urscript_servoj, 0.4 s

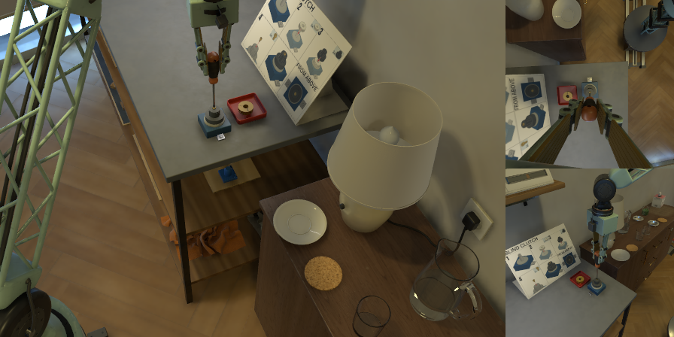R joints -42 35 90 1 52 -39, 646 560 252, 1 4 -100, -98 18 -1, 32. Torso joints 147. Camera 251 -539 1266, 27 56 -78, 92 -39 4
servoj([-0.7298, 0.6185, 1.5761, 0.0260, 0.9115, -0.6802])
rq_move(209)
set_torso([0.147])

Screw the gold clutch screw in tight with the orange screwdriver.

servoj([-0.7398, 0.6182, 1.5831, 0.0025, 0.8993, -0.0112])
rq_move(255)
